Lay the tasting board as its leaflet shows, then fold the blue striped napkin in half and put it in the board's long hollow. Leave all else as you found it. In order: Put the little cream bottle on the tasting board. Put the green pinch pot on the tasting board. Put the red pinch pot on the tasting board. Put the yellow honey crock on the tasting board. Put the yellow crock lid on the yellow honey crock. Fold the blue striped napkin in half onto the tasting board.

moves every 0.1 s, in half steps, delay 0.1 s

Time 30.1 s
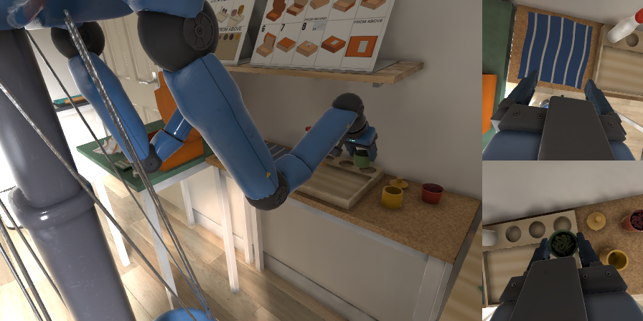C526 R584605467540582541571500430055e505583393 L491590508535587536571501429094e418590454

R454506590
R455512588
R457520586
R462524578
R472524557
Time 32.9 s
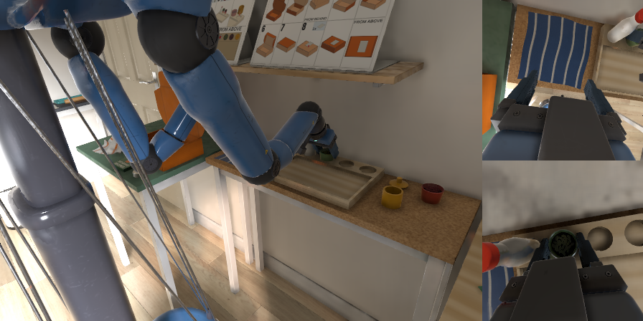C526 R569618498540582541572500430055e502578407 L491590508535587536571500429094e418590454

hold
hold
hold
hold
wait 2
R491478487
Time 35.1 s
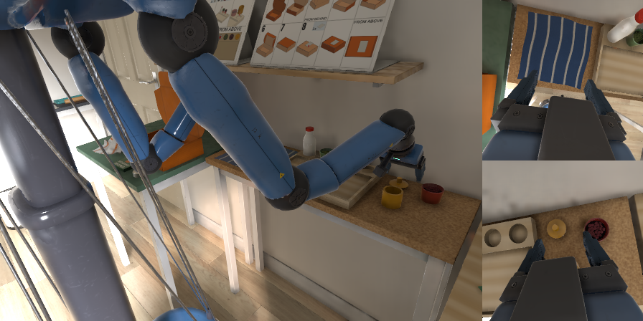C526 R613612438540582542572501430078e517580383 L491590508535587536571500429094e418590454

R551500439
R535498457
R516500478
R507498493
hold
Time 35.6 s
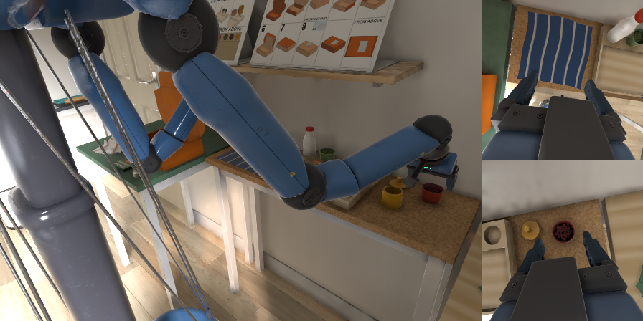C526 R622612427540582541572500430078e523578380 L491590508535587536571500429094e418590454

hold
hold
R507516507
R516532516
R518534518
R518530516
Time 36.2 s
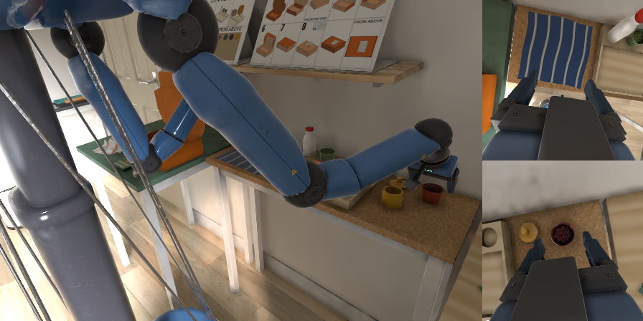C526 R624616429540582541571500430078e525576382 L491590508535586536571500429094e418590454

R514528516
R511524513
R505512507
R502504500
hold
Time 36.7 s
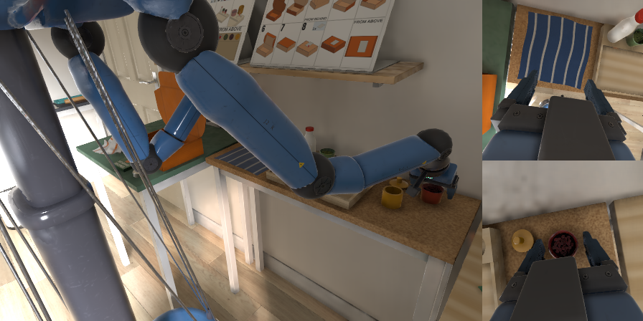C526 R627622433540582541571500430078e528574383 L491590508535587536571500429094e418590454

R500498498500500500467
hold
hold
hold
hold
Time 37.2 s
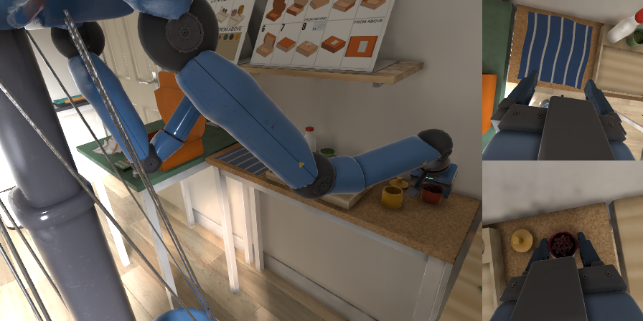C526 R627622432540582541571500430055e528574383 L491590508535587536571500429094e418590454

hold
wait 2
R500478500
R500458500
R500452500
R498458500
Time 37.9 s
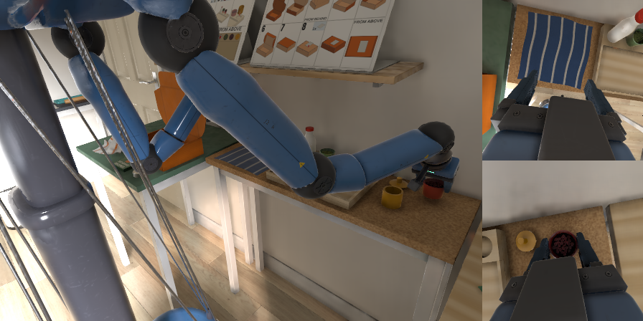C526 R627615432540582541571500430054e528574383 L491590508535587536571500429094e418590454

R498476500
R500492502
hold
hold
R484498518
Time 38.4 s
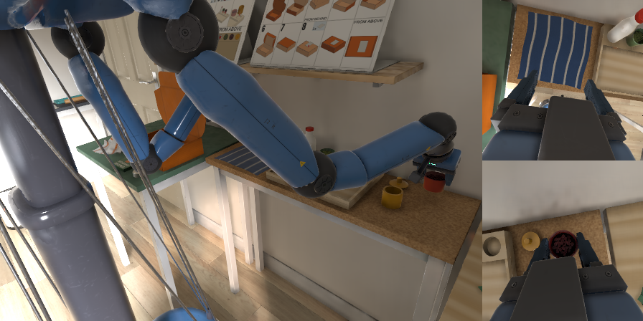C526 R627612433540582541571500430054e528574383 L491590508535587536571500429094e418590454

R466498541
R448498559
R436496572
R431496579
R431498581
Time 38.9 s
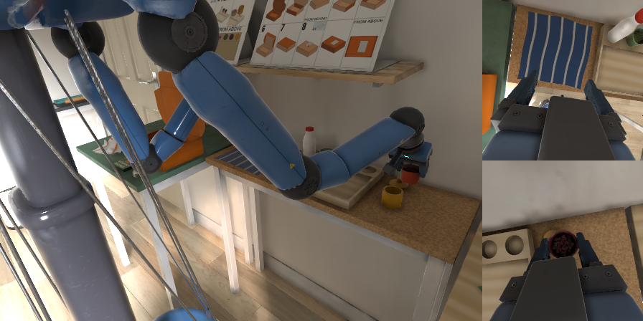C526 R613612450540582541571500430054e520578389 L491590508535587536571500429094e418590454

R431498579
R431496579
R431496579
R433498580
R434498578
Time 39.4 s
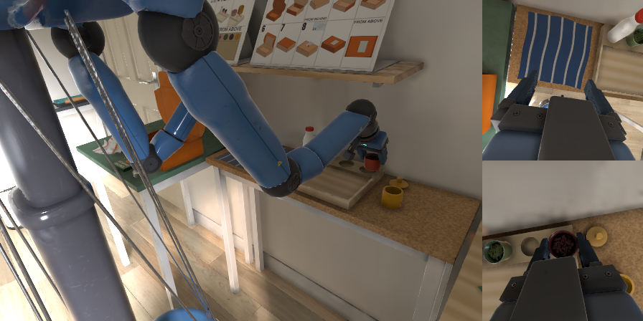C526 R594611472540582541571500430054e511579397 L491590508535587536571501429094e418590454

R436498574
R452504555
R470510535
R486508517
hold
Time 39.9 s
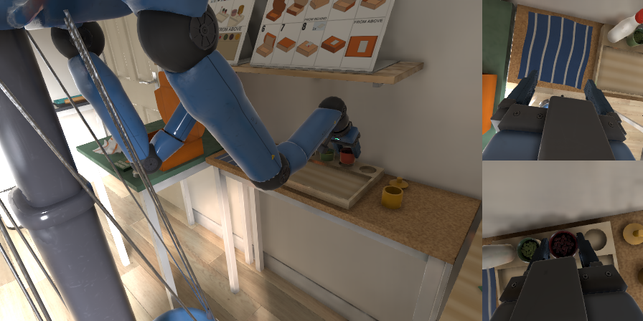C526 R583613485540582541571500430054e507579402 L491590508535587536571500429094e418590454

hold
hold
R498498500
hold
hold
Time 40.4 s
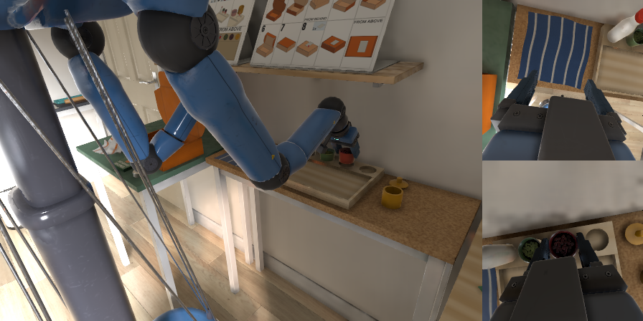C526 R583613485540582541571500430054e507579402 L491590508535587536571500429094e418590454

hold
R500500500
R500504500
R500506498
R500508498
R500510500
R500510500
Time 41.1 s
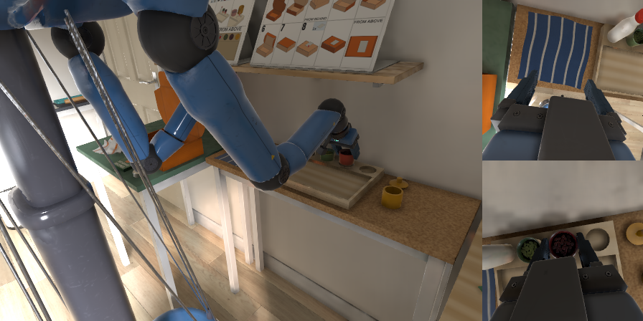C526 R583615485540582541571500430054e507579402 L491590508535587536571500429094e418590454

R498510500
R498510500
R500510500
R500508498
R500506498
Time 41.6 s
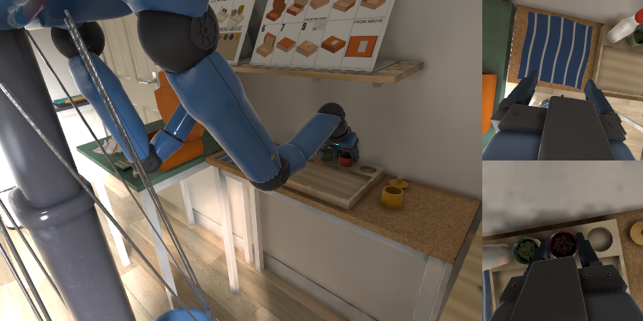C526 R583618485540582541571500430054e507579401 L491590508535587536571500429094e418590454

hold
R498500500
hold
hold
R500500500500500500510
R500500500500500500508
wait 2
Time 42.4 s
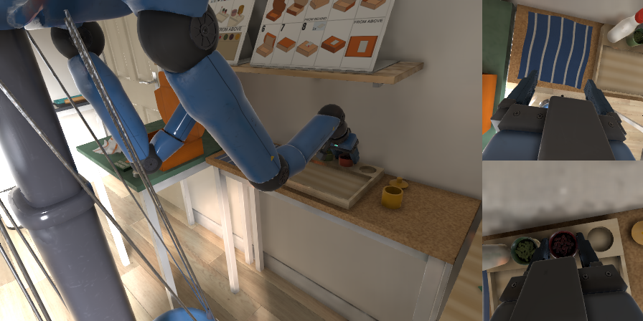C526 R583618485540582541571500430057e507579401 L491590508535586536571500429094e418590454

hold
R500500500
hold
hold
hold
hold
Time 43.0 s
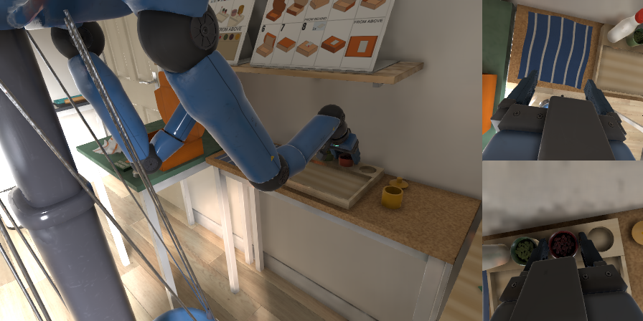C526 R583619485540582541571500430062e507579401 L491590508535587536571500429094e418590454

hold
R491480489
R483462474500500500503
R489464449
R502474426500500500505
R513486411
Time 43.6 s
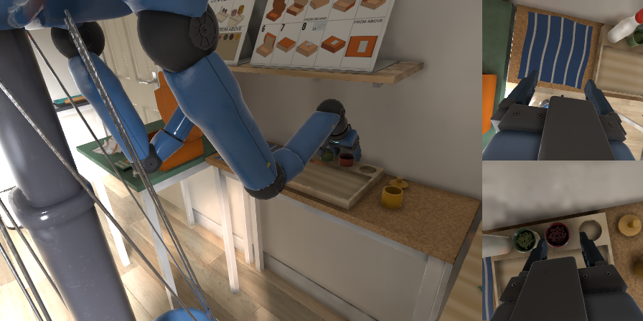C526 R581611474540582541571500430067e503583394 L491590508535587536571500429094e418590454

R522498404
R524502402
R524500404500500500505
R524500404
R524500402
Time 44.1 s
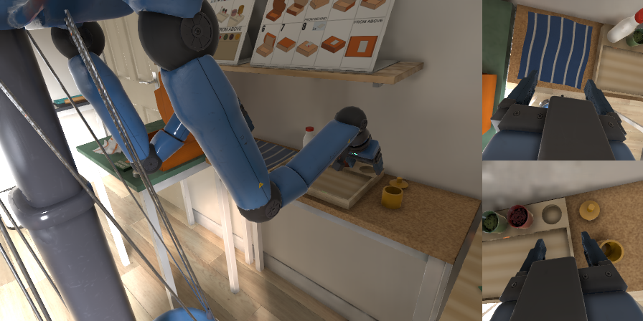C526 R587611447540582542572501430072e500588381 L491590508535587536571500429094e418590454

R522500404
R521500410498500500504
R517500429
R511500451
R507500475
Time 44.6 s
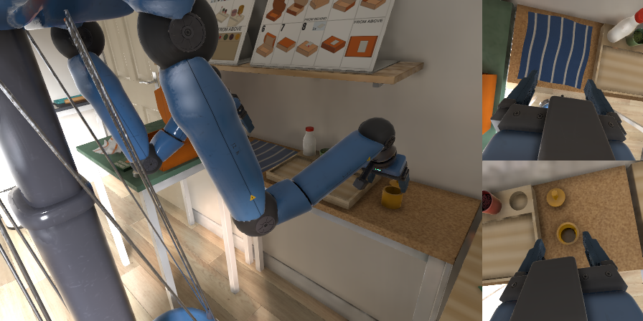C526 R592611426540582541572500430076e498589374 L491590508535586536571500429094e418590454

R503500492
hold
hold
hold
R507514509
R514530516
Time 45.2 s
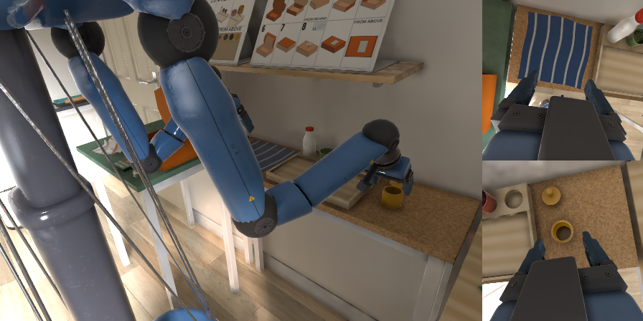C526 R593612426540582541572500430076e499589375 L491590508535586536571500429094e418590454

R516534518
R514532518
R512530515
R511524511
R507514507
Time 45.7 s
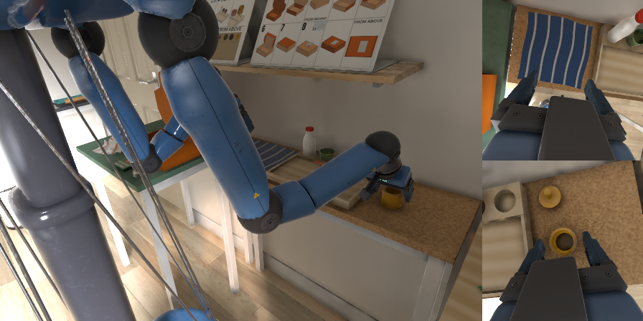C526 R597621430540582541572500430076e501588376 L491590508535587536571500429094e418590454

hold
hold
R500498498500500500464
hold
hold
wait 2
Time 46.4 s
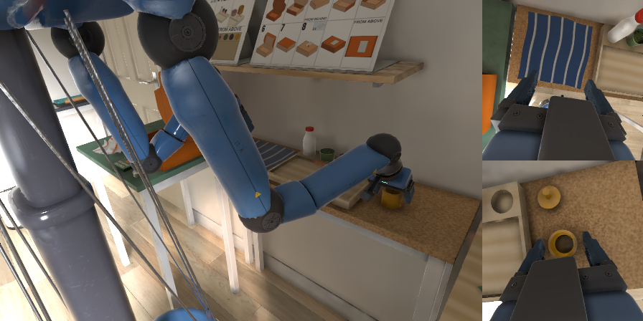C526 R598622430540582541572500430067e501588376 L491590508535587536571500429094e418590454

hold
hold
hold
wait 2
R498478500
R498458500
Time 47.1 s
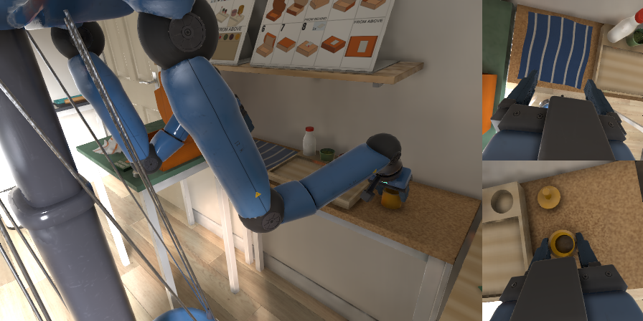C526 R597620430540582541572500430051e501588376 L491590508535587536571500429094e418590454

R500452500
R500458500
R500476500
hold
R500498500
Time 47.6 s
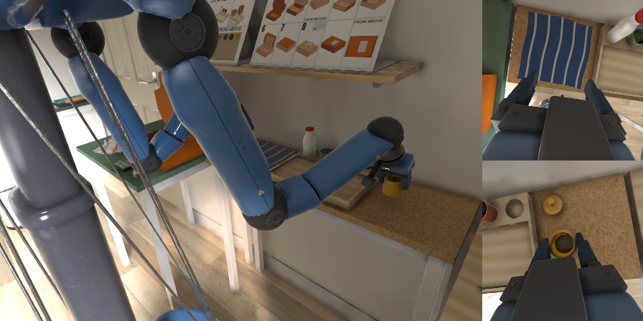C526 R597612430540582541572500430051e503587377 L491590508535587536571500429094e418590454

hold
R500498504
R500498522
R497496546
R497496572
R497496588
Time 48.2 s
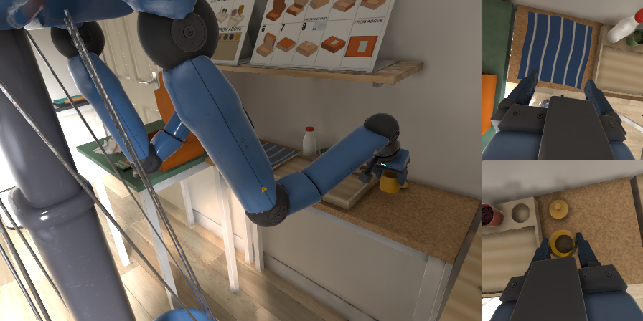C526 R597611440540582541572500430051e506586381 L491590508535586536571501429094e418590454

R496496596
R494496596
R494496594
R495496588
R495502566
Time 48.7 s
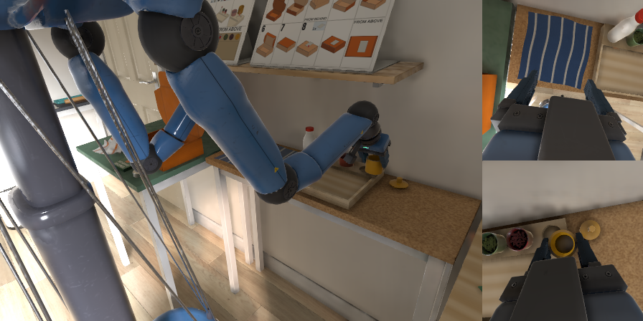C526 R596611466540582541572500430051e512580394 L491590508535587536571501429094e418590454

R496508538
R498506518
R500502504
hold
hold
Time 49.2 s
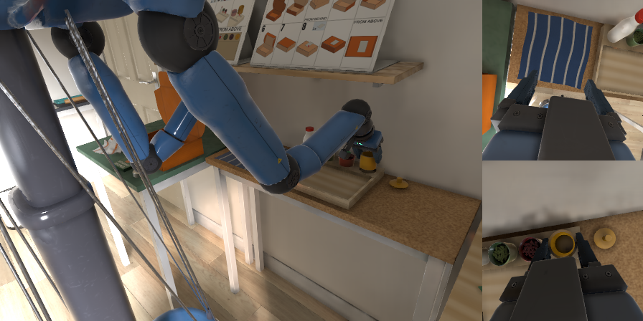C526 R596612472540582541572500430051e512579397 L491590508535587536571500429094e418590454

R500498500
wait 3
R500500500
R500504498
R500506498
R500508500
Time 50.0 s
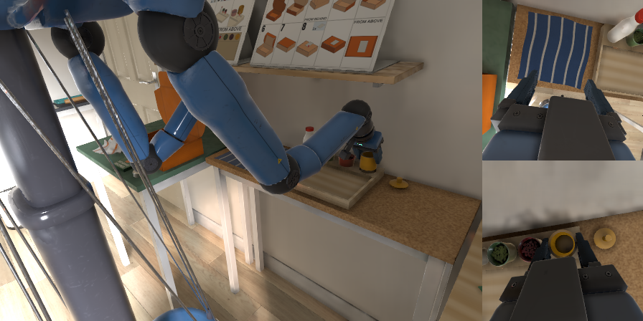C526 R596613472540582541572500430051e512579397 L491590508535587536571500429094e418590454

R498510500
R498510500
R498510500
R500508500
R500508498
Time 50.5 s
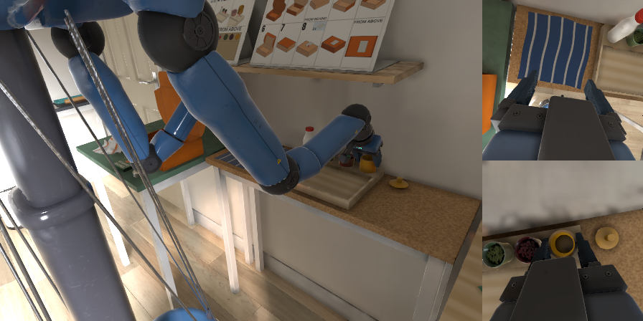C526 R596616472540582541572500430051e512579397 L491590508535587536571500429094e418590454

R500508498
R498508500
hold
hold
R500500500500500500510
R500500500500500500507
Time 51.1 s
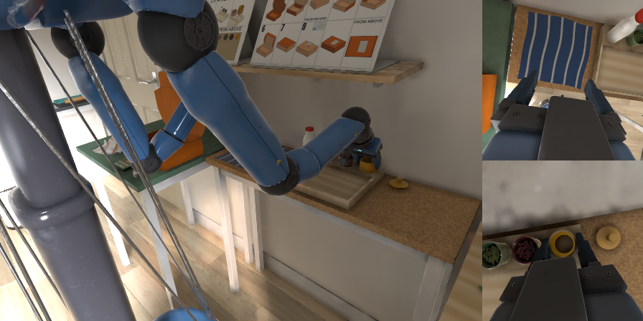C526 R596618472540582541572500430051e512579396 L491590508535586536571500429094e418590454

hold
hold
hold
hold
hold
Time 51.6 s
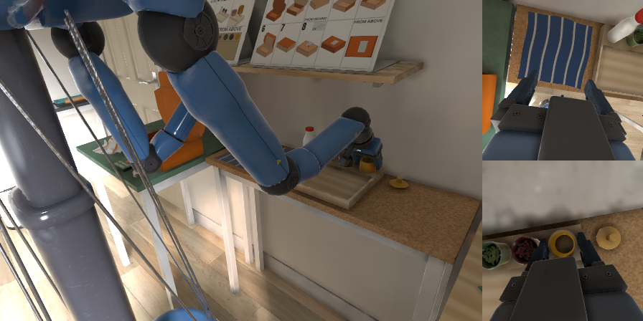C526 R596618472540582541572500430058e512579396 L491590508535587536571500429094e418590454

hold
R489478487
R483458470502500500494
R496458445502500498500
R514468423505500494493
R541488418507500495500
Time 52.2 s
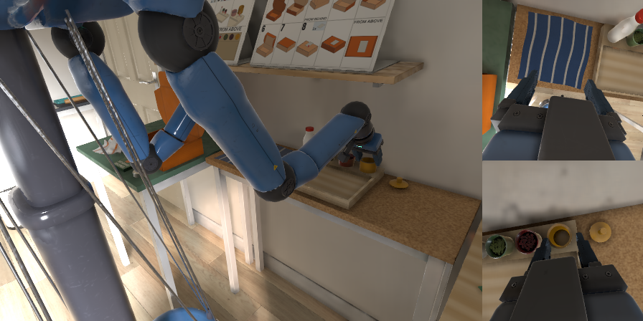C526 R595610463541581542572500430046e508583390 L491590508535587536571500429094e418590454

R560508424507500495497
R554520443505500494500
R534522461502500496500
R516512482
R505504494
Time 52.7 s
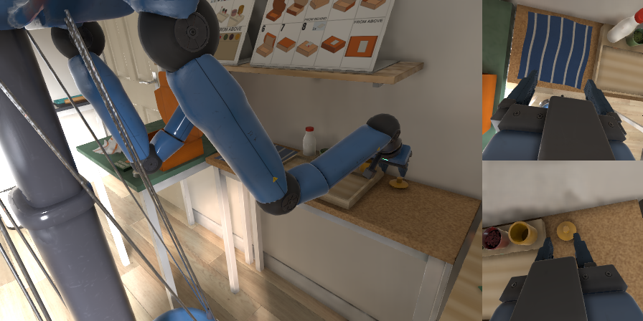C526 R607613447544577546572500430042e511583384 L491590508535587536571500429094e418590454

hold
hold
hold
R509514509
R518528518
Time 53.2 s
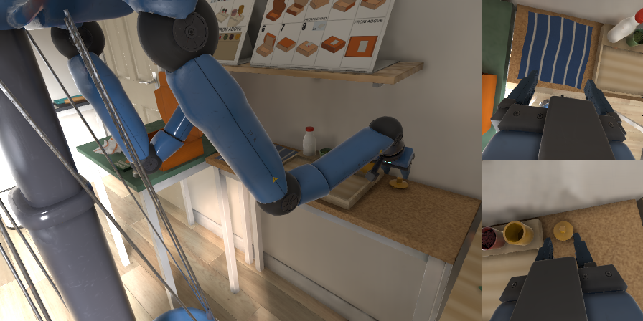C526 R608615447545577546572500430042e511583384 L491590508535586536571500429094e418590454

R522532522
R520528520
R516526518
R512522515
R505514507
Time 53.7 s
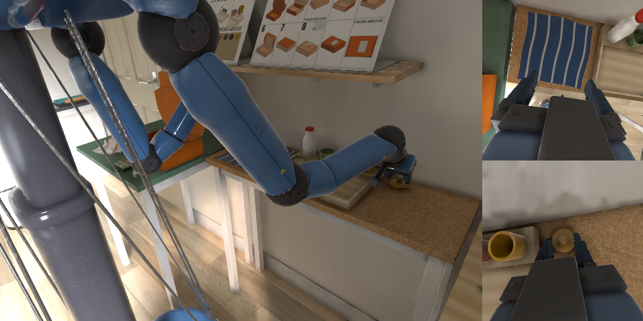C526 R613622452544577546572500430042e516580387 L491590508535587536571500429094e418590454

R502502502
hold
R500498500502500500465
hold
hold
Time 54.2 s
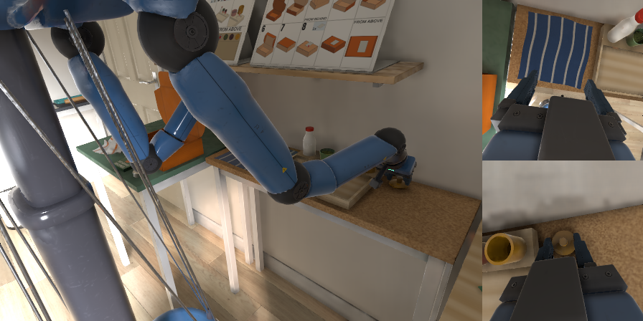C526 R613623453544577546572501430042e517580388 L491590508535587536571500429094e418590454

hold
hold
hold
hold
hold
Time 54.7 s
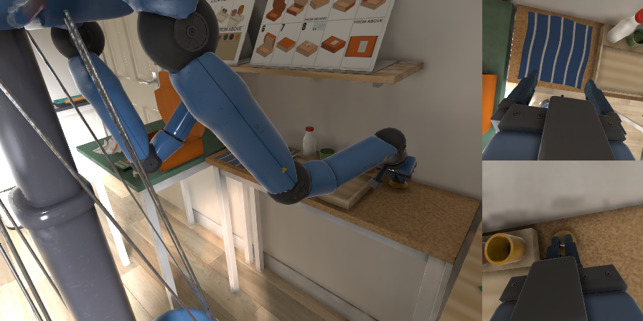C526 R613623453544577546572501430014e517580388 L491590508535587536571500429094e418590454

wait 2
R500474500
R500450500
R500442500
R498448500
R500468500
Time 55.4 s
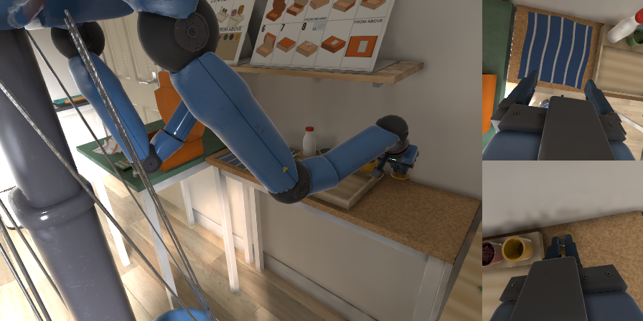C526 R613612453544577546572500430014e517579388 L491590508535587536571500429094e418590454

R500490500
hold
hold
R489486511
R475472524
R462466538
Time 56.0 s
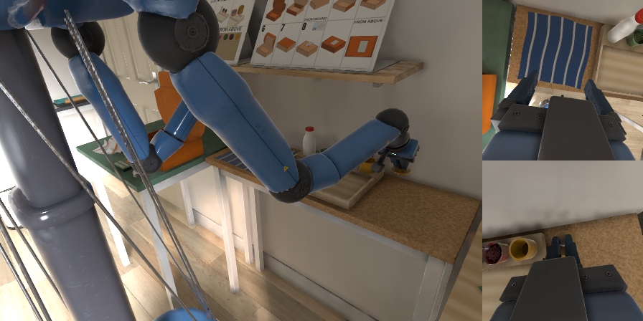C526 R612610454544577547572501430014e517579389 L491590508535587536571501429094e418590454

R448468551
R442478558
R444490556
R459502542500500500500
R475510526
